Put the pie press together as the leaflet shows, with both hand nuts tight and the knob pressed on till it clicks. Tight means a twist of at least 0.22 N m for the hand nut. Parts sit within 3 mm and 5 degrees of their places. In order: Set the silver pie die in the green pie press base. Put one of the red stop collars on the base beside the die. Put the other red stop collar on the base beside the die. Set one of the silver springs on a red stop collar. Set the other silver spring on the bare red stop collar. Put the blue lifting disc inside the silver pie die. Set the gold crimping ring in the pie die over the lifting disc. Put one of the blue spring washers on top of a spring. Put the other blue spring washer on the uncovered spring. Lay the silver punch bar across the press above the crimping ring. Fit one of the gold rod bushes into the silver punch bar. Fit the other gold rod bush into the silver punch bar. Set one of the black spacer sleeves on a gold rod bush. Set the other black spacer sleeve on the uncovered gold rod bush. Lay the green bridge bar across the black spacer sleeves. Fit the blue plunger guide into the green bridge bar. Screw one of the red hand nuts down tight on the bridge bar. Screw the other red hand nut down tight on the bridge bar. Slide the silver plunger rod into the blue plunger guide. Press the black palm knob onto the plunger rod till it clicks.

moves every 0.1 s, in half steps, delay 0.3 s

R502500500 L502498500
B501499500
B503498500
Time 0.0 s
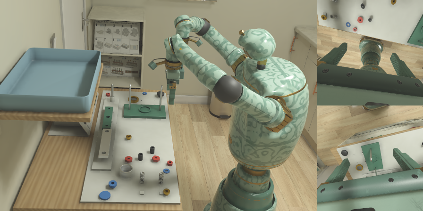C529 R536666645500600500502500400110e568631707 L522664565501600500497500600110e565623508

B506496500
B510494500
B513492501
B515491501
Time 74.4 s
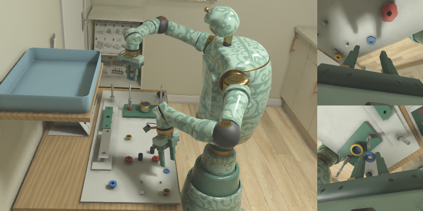C529 R478686649501600500412501547027e513633713 L524722530516598486568500573052e565654487

hold
R498506492
R496514486
R496520488
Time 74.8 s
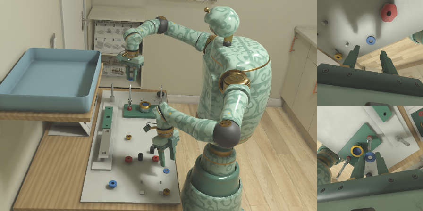C529 R478686648501600500412501547027e513633712 L524722530516598486568500573052e565654487

R498524494
R500526498
R502526500
R502530500
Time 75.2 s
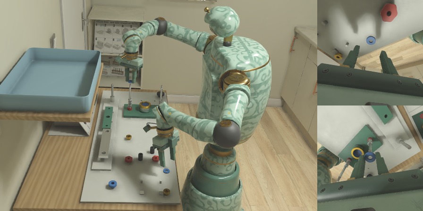C529 R477689646501600500412501547027e512635710 L524722530516598486568500573052e565654487

R502538500
R502554500
R504568500
R502562498
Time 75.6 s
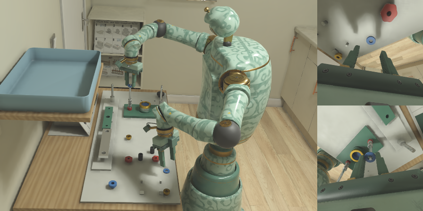C529 R477695646501600500412501547027e511638710 L524722530516598486568500573052e565654487

R502548498
R502532498
R502520498500500500517
hold
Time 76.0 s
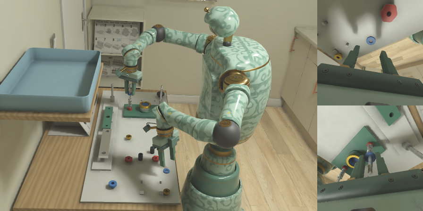C529 R477707646501600501412501547027e510645710 L524722530516598486568499573052e565654487

R502502498
hold
hold
hold
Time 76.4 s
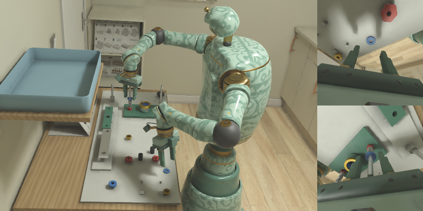C529 R477712646501600501412501547044e510648709 L524722530516598486568500573052e565654487

R506494510 L502512500
R512488522 L502526500
R516480544498500502500 L502540502
R515474564494500504506 L500546502
R507476586490500506500 L502540502
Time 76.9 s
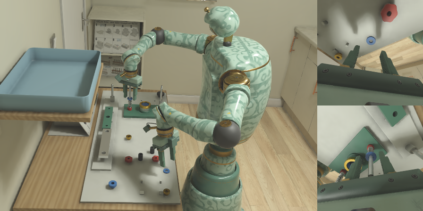C529 R477712646501600501412501547044e510648710 L524723530516598486568500573052e565654487

R499480598484500508500 L502526500500500500472
R493484602482500508500
R491484602482500510500 L500502500
R491486594484500508500 L500500500500500500495
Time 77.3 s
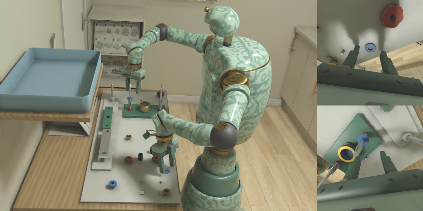C529 R480707659498600496412500547050e517646724 L524731530516598486568499573052e563657488

R493486582484500508500
R495490558490500506500
R498494538494502504500
R498498516
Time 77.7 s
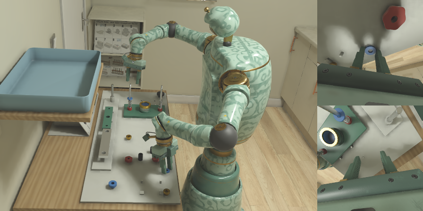C529 R478704680491598483412500547050e532647742 L524733530516598486568499573027e563657488

R500498506
hold
hold
L502486500
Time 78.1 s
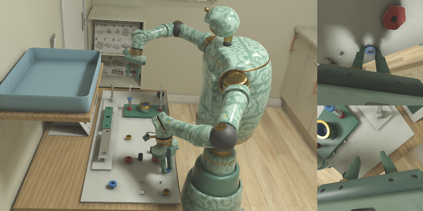C529 R477703689488597478412500548050e539648747 L524733530516598486568499573027e563657488

L502472504
L500456518500494502500
R500500500 L498444540500488500500
R500500500 L497440568500478500500
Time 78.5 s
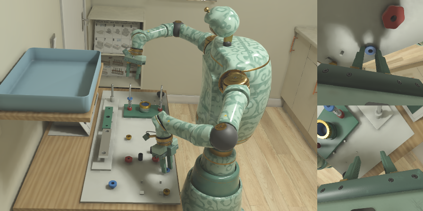C529 R477702689488597478412500548050e540648747 L524731530516598486568499573027e563657488

L495446590500470498500
L495448602500466498500
L495448602500466498500
L497448602502466500500
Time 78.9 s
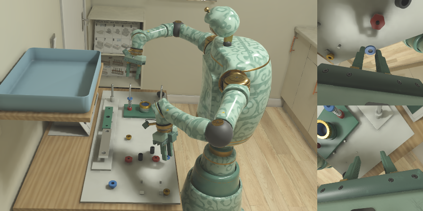C529 R477703689488597478412500548050e539648747 L523720540517598488559500581027e559654489

L497450602502466500500
L495450604502466500500
L495448604502464500500
L495448604502464500500
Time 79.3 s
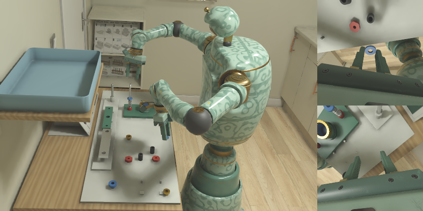C529 R477703689488597478412500548050e539648747 L522709562520598492538500593027e542649499

L495448604502466498500
L493450604502466498500
L493454606502466500500
L493460610502464500500
